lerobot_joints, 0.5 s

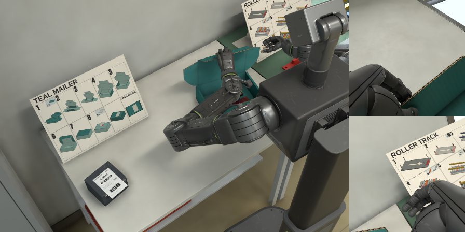R joints 19 67 -47 111 -12 -28 153, 552 -278 195, 58 68 -46, 76 -65 0, 40, tips 13 13 104, 17 65 106, 3 66 105, -11 66 102, -23 68 92. L joints 45 26 -80 107 -53 -53 96, 541 -56 261, 81 -36 -46, -42 19 -89, 3, tips 13 -32 104, 17 -47 105, 7 -47 104, -11 -46 101, -23 -44 92. Torso joints 866. Base. Camera -486 723 1391, 58 -29 -76, -50 -86 -5
{"right_j1.pos": 19.3, "right_j2.pos": 67.5, "right_j3.pos": -46.6, "right_j4.pos": 110.8, "right_j5.pos": -11.6, "right_j6.pos": -27.7, "right_j7.pos": 153.4, "right_grip.pos": 49, "right_thumb_x.pos": 12.5, "right_thumb_y.pos": 13.2, "right_thumb_z.pos": 104.5, "right_index_x.pos": 17.3, "right_index_y.pos": 65.3, "right_index_z.pos": 105.6, "right_middle_x.pos": 3.4, "right_middle_y.pos": 65.7, "right_middle_z.pos": 105.0, "right_ring_x.pos": -10.8, "right_ring_y.pos": 65.7, "right_ring_z.pos": 102.0, "right_little_x.pos": -22.8, "right_little_y.pos": 67.6, "right_little_z.pos": 92.1, "left_j1.pos": 44.6, "left_j2.pos": 25.8, "left_j3.pos": -80.0, "left_j4.pos": 107.2, "left_j5.pos": -53.2, "left_j6.pos": -53.5, "left_j7.pos": 96.0, "left_grip.pos": 3, "left_thumb_x.pos": 12.7, "left_thumb_y.pos": -31.6, "left_thumb_z.pos": 103.6, "left_index_x.pos": 17.5, "left_index_y.pos": -47.1, "left_index_z.pos": 104.7, "left_middle_x.pos": 7.0, "left_middle_y.pos": -47.0, "left_middle_z.pos": 104.5, "left_ring_x.pos": -10.8, "left_ring_y.pos": -45.8, "left_ring_z.pos": 101.4, "left_little_x.pos": -23.0, "left_little_y.pos": -44.2, "left_little_z.pos": 91.6, "t1.pos": 865.8, "forward.pos": 0.0, "left.pos": 0.0, "turn_left.pos": 0.0}

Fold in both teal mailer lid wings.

{"right_j1.pos": 19.5, "right_j2.pos": 67.5, "right_j3.pos": -46.7, "right_j4.pos": 111.0, "right_j5.pos": -11.4, "right_j6.pos": -27.9, "right_j7.pos": 153.2, "right_grip.pos": 49, "right_thumb_x.pos": 12.6, "right_thumb_y.pos": 13.0, "right_thumb_z.pos": 104.5, "right_index_x.pos": 17.3, "right_index_y.pos": 65.4, "right_index_z.pos": 105.6, "right_middle_x.pos": 3.4, "right_middle_y.pos": 65.7, "right_middle_z.pos": 105.0, "right_ring_x.pos": -10.8, "right_ring_y.pos": 65.8, "right_ring_z.pos": 102.0, "right_little_x.pos": -22.8, "right_little_y.pos": 67.7, "right_little_z.pos": 92.1, "left_j1.pos": 45.9, "left_j2.pos": 36.6, "left_j3.pos": -76.9, "left_j4.pos": 125.0, "left_j5.pos": -35.2, "left_j6.pos": -58.7, "left_j7.pos": 89.6, "left_grip.pos": 49, "left_thumb_x.pos": 12.7, "left_thumb_y.pos": -13.5, "left_thumb_z.pos": 104.3, "left_index_x.pos": 17.9, "left_index_y.pos": -65.8, "left_index_z.pos": 105.2, "left_middle_x.pos": 5.5, "left_middle_y.pos": -64.4, "left_middle_z.pos": 104.7, "left_ring_x.pos": -10.8, "left_ring_y.pos": -65.3, "left_ring_z.pos": 102.3, "left_little_x.pos": -23.7, "left_little_y.pos": -66.7, "left_little_z.pos": 91.9, "t1.pos": 865.1, "forward.pos": 0.1, "left.pos": 0.0, "turn_left.pos": 0.0}
